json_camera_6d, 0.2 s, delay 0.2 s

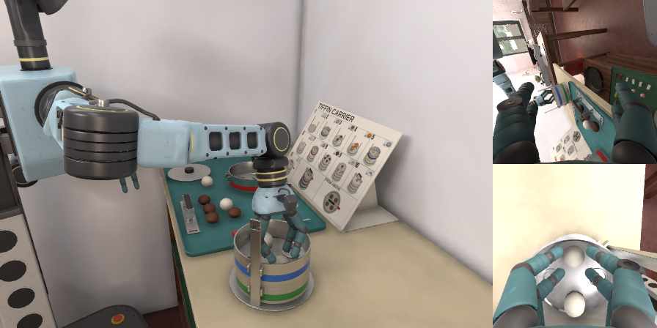R 65 172 674, 11 99 11, -94 14 -30, 31, tips 18 -24 131, 19 24 131, -19 23 131, -19 -23 131. L -368 30 1033, 39 70 -60, 0 65 76, 112, tips 19 66 131, 19 -66 131, -19 -66 131, -19 66 131. Base. Camera 523, -1 -93 -38
{"right": {"position": [0.065, 0.172, 0.674], "rotation": [0.308, 0.070, -0.949, -0.945, 0.138, -0.297], "gripper": 0.031, "thumb": [0.018, -0.024, 0.131], "index": [0.019, 0.024, 0.131], "middle": [-0.019, 0.023, 0.131], "ring": [-0.019, -0.023, 0.131]}, "left": {"position": [-0.368, 0.030, 1.033], "rotation": [-0.923, 0.295, -0.248, 0.005, 0.653, 0.758], "gripper": 0.112, "thumb": [0.019, 0.066, 0.131], "index": [0.019, -0.066, 0.131], "middle": [-0.019, -0.066, 0.131], "ring": [-0.019, 0.066, 0.131]}, "base": [0.000, 0.000, 0.000]}

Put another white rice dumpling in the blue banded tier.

{"right": {"position": [0.009, 0.109, 0.701], "rotation": [0.311, 0.081, -0.947, -0.945, 0.136, -0.298], "gripper": 0.031, "thumb": [0.019, -0.024, 0.131], "index": [0.019, 0.023, 0.131], "middle": [-0.019, 0.024, 0.131], "ring": [-0.019, -0.024, 0.131]}, "left": {"position": [-0.368, 0.030, 1.033], "rotation": [-0.923, 0.295, -0.248, 0.005, 0.653, 0.757], "gripper": 0.112, "thumb": [0.019, 0.066, 0.131], "index": [0.019, -0.066, 0.131], "middle": [-0.019, -0.066, 0.131], "ring": [-0.019, 0.066, 0.131]}, "base": [0.000, 0.000, 0.000]}
